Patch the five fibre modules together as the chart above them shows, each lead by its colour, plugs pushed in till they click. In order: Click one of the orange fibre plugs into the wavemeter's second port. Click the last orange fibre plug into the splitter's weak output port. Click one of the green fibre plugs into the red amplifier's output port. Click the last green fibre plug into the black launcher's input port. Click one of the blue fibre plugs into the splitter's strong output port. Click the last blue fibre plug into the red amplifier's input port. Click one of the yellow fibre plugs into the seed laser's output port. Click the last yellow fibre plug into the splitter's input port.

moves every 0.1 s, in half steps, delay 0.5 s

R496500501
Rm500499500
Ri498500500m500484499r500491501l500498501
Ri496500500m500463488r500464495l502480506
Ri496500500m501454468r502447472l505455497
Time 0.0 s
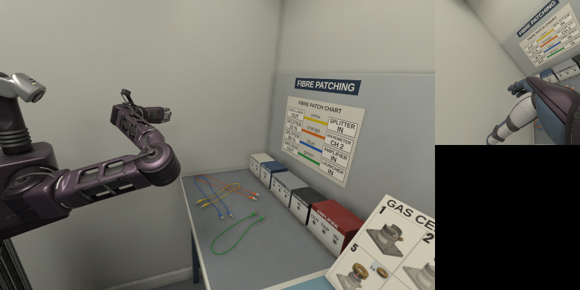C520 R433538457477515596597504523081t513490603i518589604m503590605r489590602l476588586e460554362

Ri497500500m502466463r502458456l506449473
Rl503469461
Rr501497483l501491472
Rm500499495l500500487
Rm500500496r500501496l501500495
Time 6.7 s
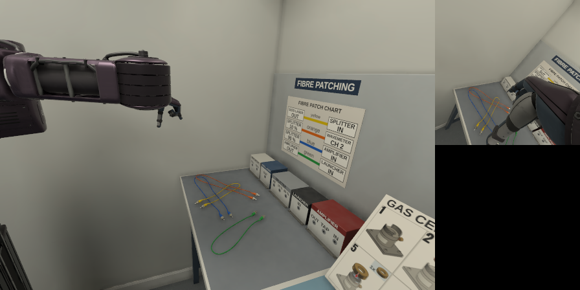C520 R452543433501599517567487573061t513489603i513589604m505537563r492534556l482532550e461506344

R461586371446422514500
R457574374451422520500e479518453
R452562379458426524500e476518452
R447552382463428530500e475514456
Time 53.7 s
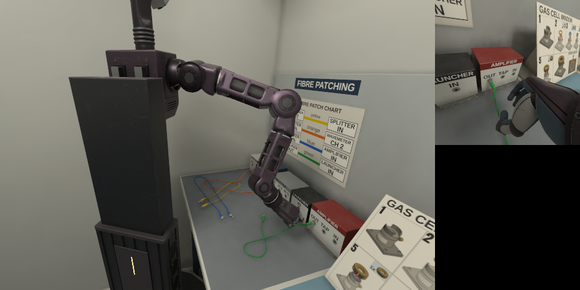C520 R561624397521588542583507445013t514522590i514558591m506536562r491534555l482533550e548525409

R471510530501460496500e492514489
R473512530501462496500
R475524531499468496500
R480538534500474498500
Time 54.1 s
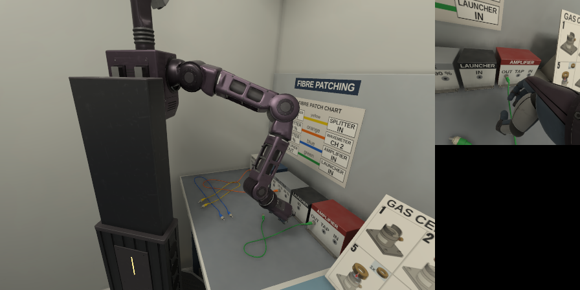C520 R556625403512588546594504467013t514522590i514558591m506536562r491534555l482533550e547528409

R488548531500484500500
R495548525
R497532515
R497512507
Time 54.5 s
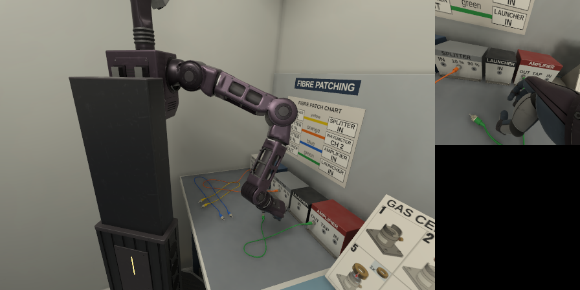C520 R549627409500588548600501498013t514522590i514558591m506536562r491534555l482533550e545531407

hold
hold
R497510517500502498500
R494522532
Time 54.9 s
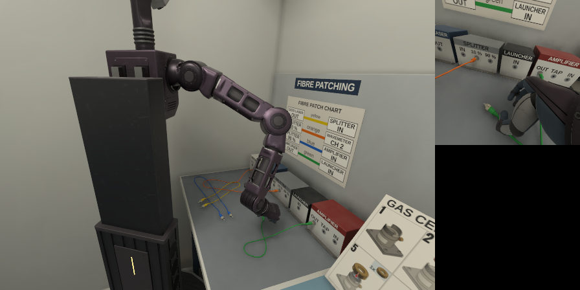C520 R546635414495588548599500510013t514522590i514558591m506536562r491534555l482533550e542539409

R493526530500502500500
R496524521500502500500
R498522513
R499522506
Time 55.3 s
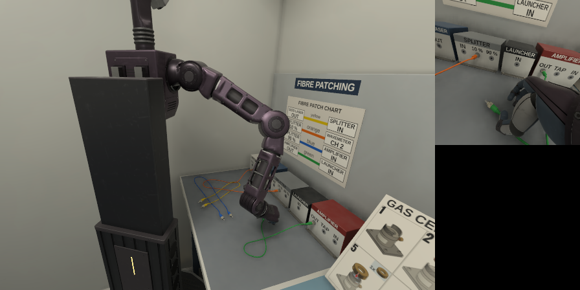C520 R546638416495588548599500510013t514522590i514558591m506536562r491534555l482533550e541540409

hold
R498504502
Rt499504501i500496501
hold
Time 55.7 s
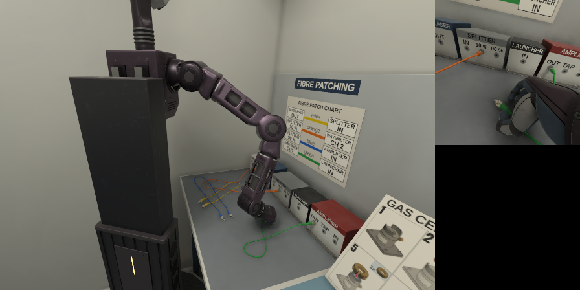C520 R546642420496588548600500509013t514522590i514558591m506536562r491534555l482533550e539544411

Ri500496501
Rt499503500i500496500
Ri500495500
Rt499498500
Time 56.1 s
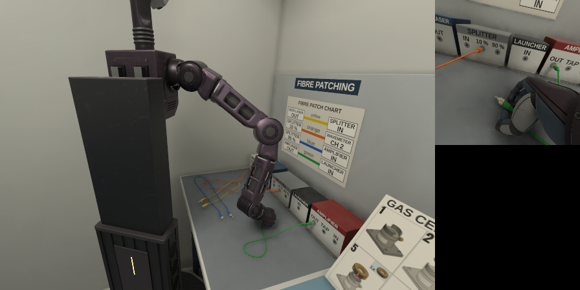C520 R546646421496588548600500509013t515522590i514557591m506536562r491534555l482533550e538547412

Ri501496501
Ri501496501
Ri500496501
Rt499498501i500496500
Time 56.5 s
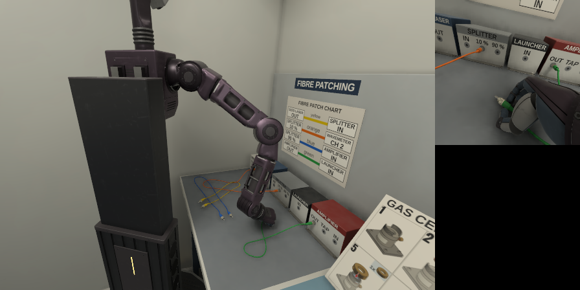C520 R546646421496588548600500509007t515525590i515553591m506536562r491534555l482533550e538546412

Rt499502500i500499499
Rt500506498i501497497m500500498r500500498l500500498
Rt500509497i501494496m500500497l501500498
Rt500507498r500500497
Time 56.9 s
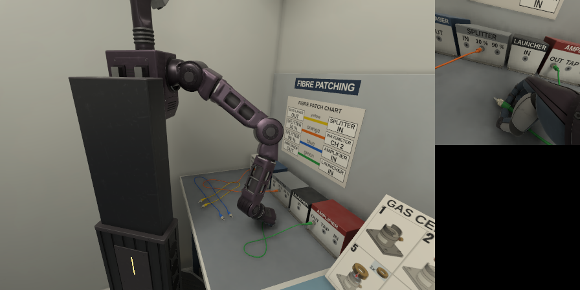C520 R546646421496588548600499508005t515525590i516548591m506536562r491534555l482533550e538547412

Rt500507498i501492497m500500497l501500498
Rr500500498
Rm500500497r500500498l500500498
hold
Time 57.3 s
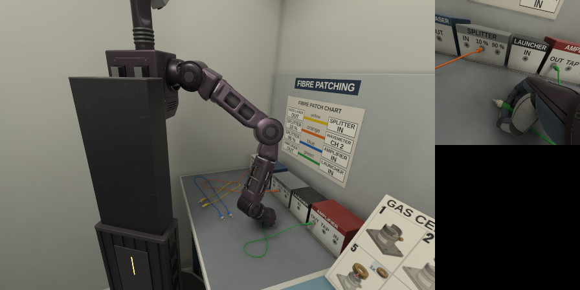C520 R546646421496588548600500509003t515526589i516546591m506536562r491534555l482533550e538547412

Rm500500497r500500498l500500498
R498498502
R496476503m500500498r500501498l500501498
R498452502500502500500
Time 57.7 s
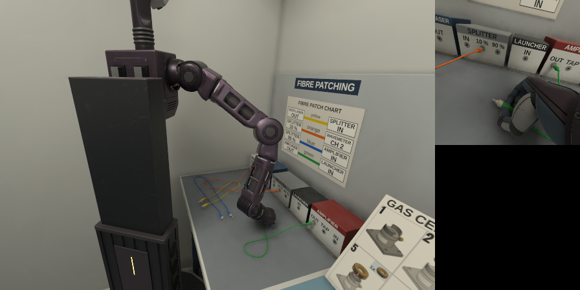C520 R546646421496588548600499509002t515527590i516545591m506536558r491534552l483533547e538547412

R502442502500510502500t501505498i501495497m500501499r500501498
R504446499501518504500i501494496l500501499
R506462499502526508500t501507497i502493496m500501499r500501499
R510482498502534510500i502492495r500501499
R512492500502538510500t501505498i501495497
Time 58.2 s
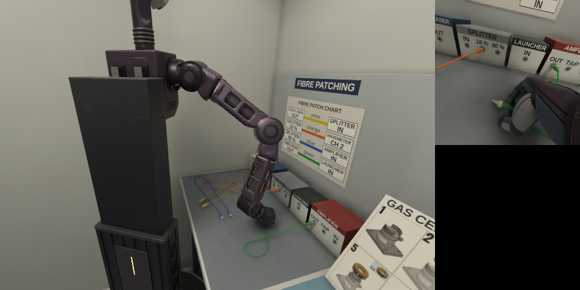C520 R546644421496588548600500508002t515527590i516545592m506536554r492534549l482533544e539545412

R512494500502538510500t501502499i498497498
R510494498502536510500i497497498m500500501l500500501
R510496498503536507500r500500501
R512496498503538507500
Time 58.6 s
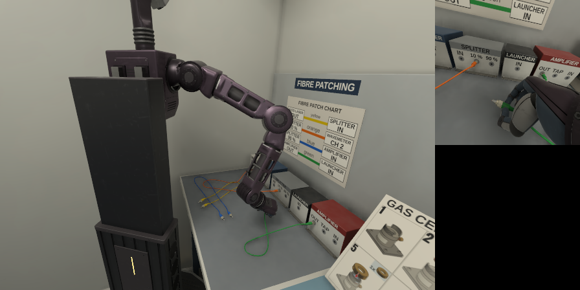C520 R547634421499588548600503497002t515527590i516545592m506537553r492535548l482535543e544535411

R512496498504538509500
R512496498504536509500
R512498500505538507500
R510498500505538507500
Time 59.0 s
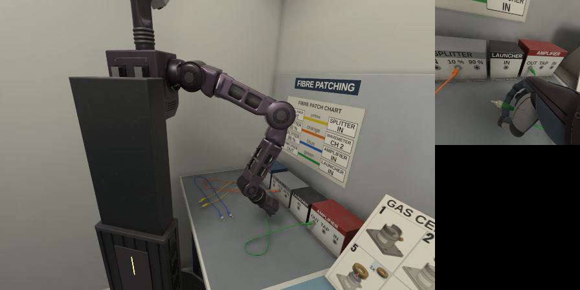C520 R550632420506587549595510470003t515527590i517546592m506538553r492536547l482535543e546532411

R510500498505538507500
R512500498505536507500
R512500498507538505500
R512500500507538505500
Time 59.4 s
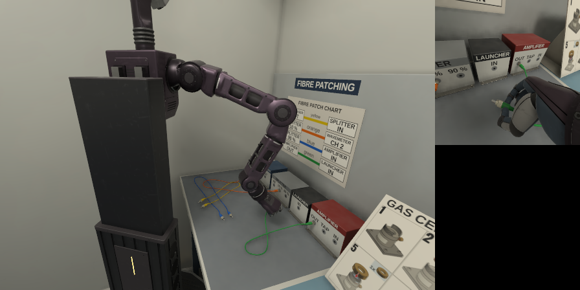C520 R553632420514586549583517447003t515527590i516546592m506538554r492536548l481535544e547529411

R512502500507538505500
R512502500509538504500
R514504499509536504500
R529506503507530505500
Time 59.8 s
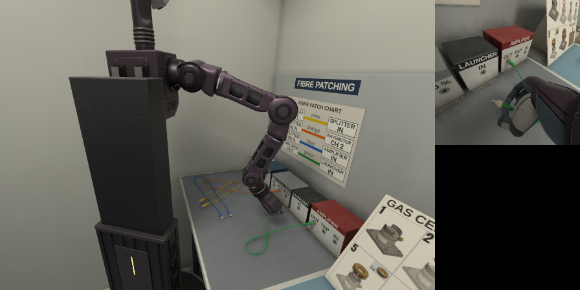C520 R556632419523585547564523427003t515527590i516546592m506538554r492536548l481535544e548528412

R544510508505522503500
R553512510502512502500
R549512513
R530506508
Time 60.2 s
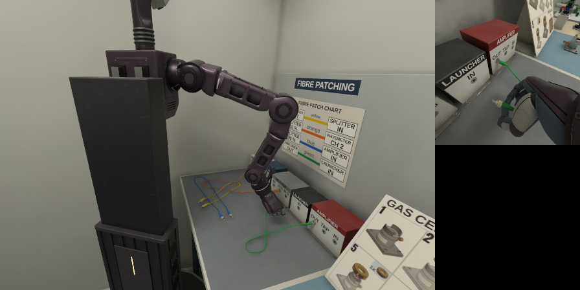C520 R559632418532583545542530414003t515527590i516546592m506538554r492536548l481535544e548526412

R509500504
hold
hold
hold
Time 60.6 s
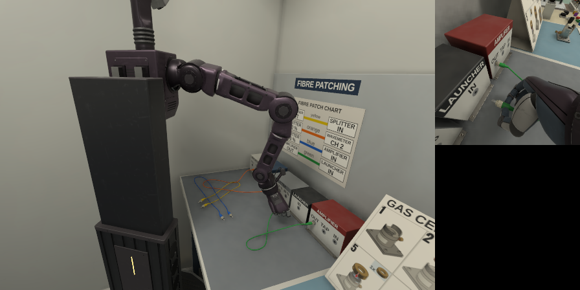C520 R567634419538582542526534410003t515527590i516546592m506538554r492536548l481535544e548526413

R509500502
R517500503498500502500
R517498505499500504500
R511498504
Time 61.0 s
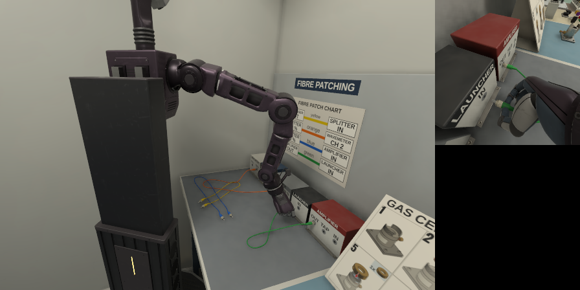C520 R572635420538582542526534410003t515527590i516546592m506538554r492536548l481535544e548527414

R509498504
R507498505
R505498503
hold
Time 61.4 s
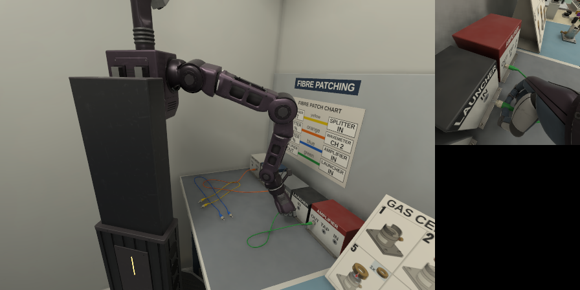C520 R573635420538583542526534410003t515527590i516546592m506538554r492536548l481535544e548527414

hold
R503500504t502505498i501494496m500500501r500500501
R507500505t503512495i502488493l501499501
R509500506t504519489i504482486
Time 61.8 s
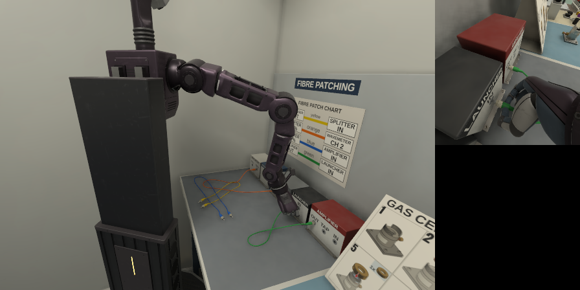C520 R576635421536583542525534410003t515527590i516546592m506538554r492536548l481535544e549526415

R510500508t504524484i505478481r500500499l501500500
R507500507t505527482i506477479m500500499l500501499
Rt505526482r500501498
hold
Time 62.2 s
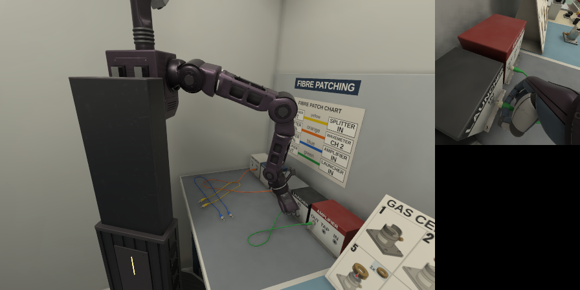C520 R576635421536583542525534410003t515527590i516546592m506538554r492536548l481535544e549526415

Rm500500499l500500499
hold
R507498505498504502500
R510496508497510505500
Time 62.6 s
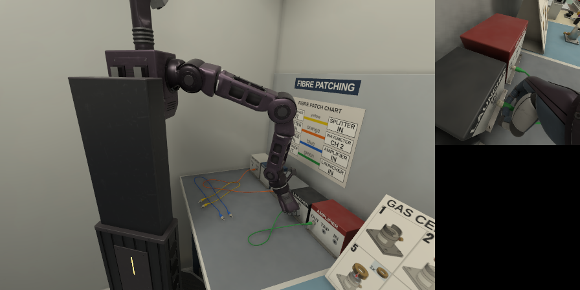C520 R577635422536583542525534410001t515528589i516545591m506538554r492535548l482535544e548527415

R514496510497512505500
R520496510
R518498509
R513498506500500500500
hold
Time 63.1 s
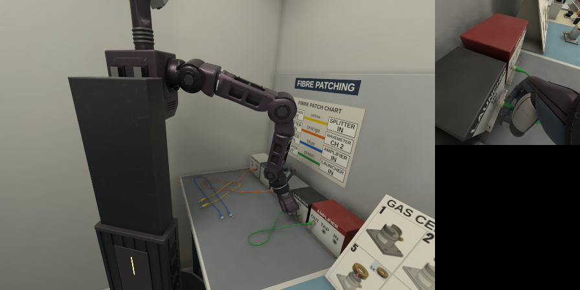C520 R577635422536584542525534409000t514529589i516545591m506538553r492536547l482535543e549527415

hold
R509498504
R505498503
R500498502
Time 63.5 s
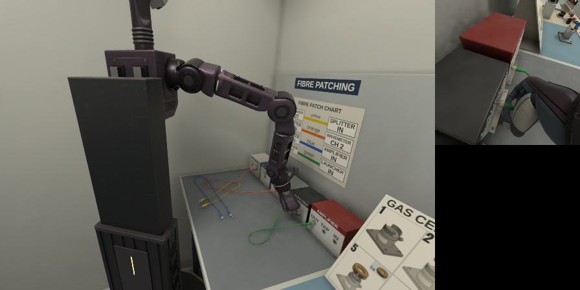C520 R578635423536585538518534408000t514529589i516546591m506538553r492536547l482535543e549527416

R496498501
hold
hold
R498500502t504520487i505480484
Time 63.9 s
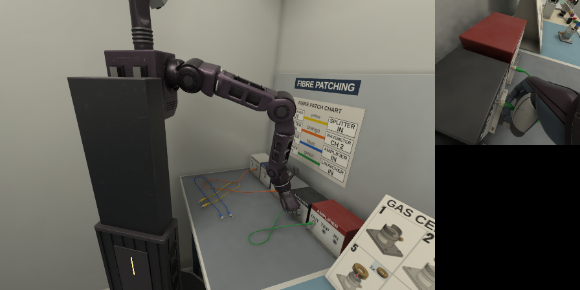C520 R578635423535585539518534408000t514529589i516546591m506538553r492536547l482535543e549527416

R498500500t501507497i501492496
Rt500499500i500501500
Rt500497500i500503500
R498500502t500495499i499504499
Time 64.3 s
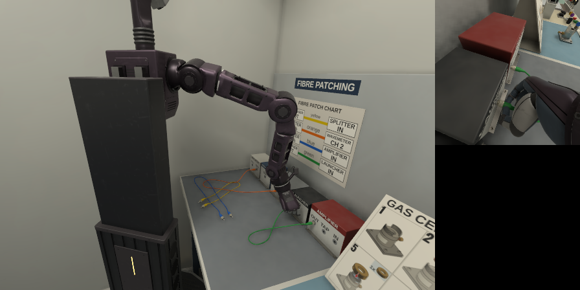C520 R578635422536585539518534408000t515529589i516545591m506538553r492536547l482535543e549526416

Rt500491501i499511499m500499504r500498502l500499503
Rt500494501m500499506r500499503
Rt500499501i499506500m500499506r500498506l501498505
Ri500501500m499500505l500500503
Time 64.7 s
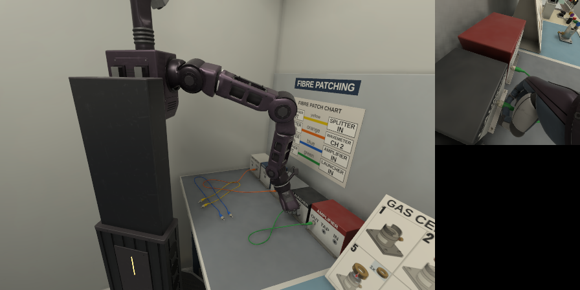C520 R578635422536585538518534408002t514528590i515546592m506538553r492536547l482535543e549526416

R496498501t500502500r500500503l500500502
Rm500500502r500500502l500500501
Rl501499502
Rm500500501r500500502
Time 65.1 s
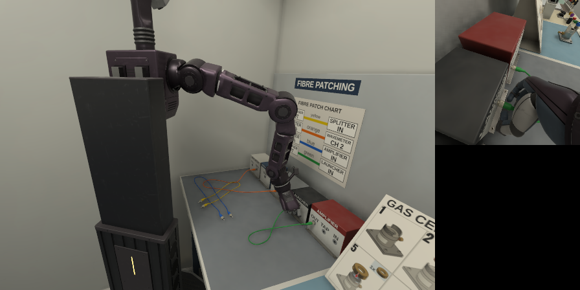C520 R578635422536585538518534408014t514520590i515556591m506537556r492535549l482534545e549526416

hold
hold
R484486493t500499500
R470472483
R461466479
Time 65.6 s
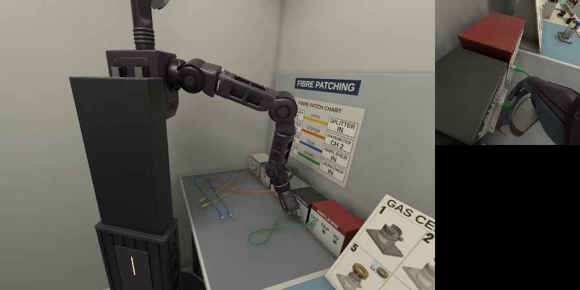C520 R578635422536585538518534408013t514522590i514557591m505536562r492534555l482533550e549526416

R453468478
R430472477500504498500
R410476478498508498500
R406482496494520499500
R415484512489530498500
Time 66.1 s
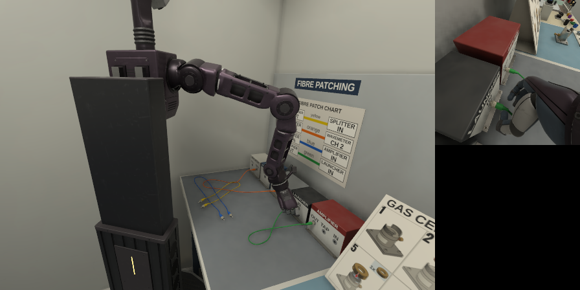C520 R575633421536585538518534408013t514521590i514557591m505536562r492534556l482533550e549523414

R421486525487536498500
R428488530487538498500
R433492531487538498500
R432494529488536500500
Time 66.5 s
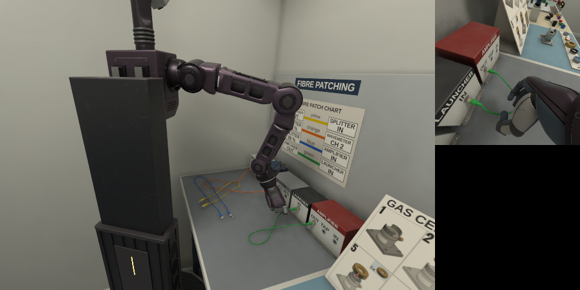C520 R562627416537585537516533407013t514521590i514557591m505536562r492534556l482533550e550519412

R430496530488538502500e492536534
R430500530488538502500e491536538
R433502531488538502500e490534543
R431504532488538502500e489532547
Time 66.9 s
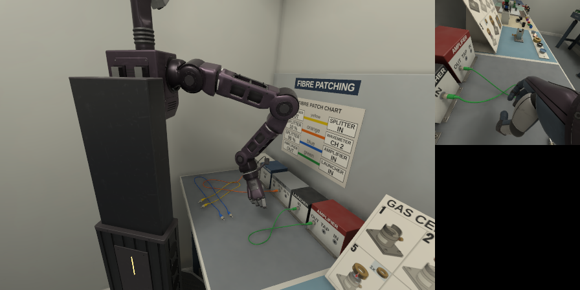C520 R544624420546587518490525404013t514521590i514557591m505536562r492534556l482533550e549523414

R430508530488538502500e487530551
R432512529487538505500e486528554
R432516529487538507500e484526554
R434520529489536506500e482522552
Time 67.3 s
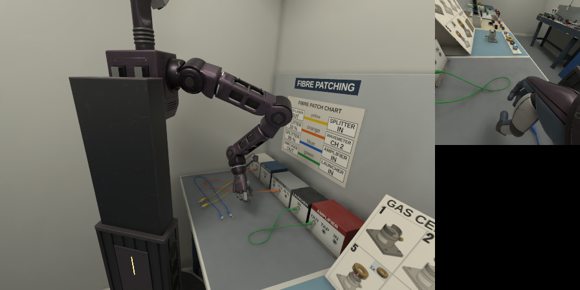C520 R530623425547588498465516408013t514521590i514557591m505536562r492534556l482533550e548531421

R445532521491532506500e478526545
R459546510493528505500e477532529
R483554497496516503500
R500552490
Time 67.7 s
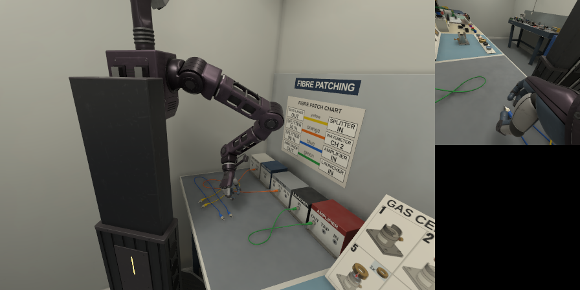C520 R516625430542588477441507420013t514521590i514557591m505536562r492534556l482533550e545538432

R506532491
hold
hold
hold
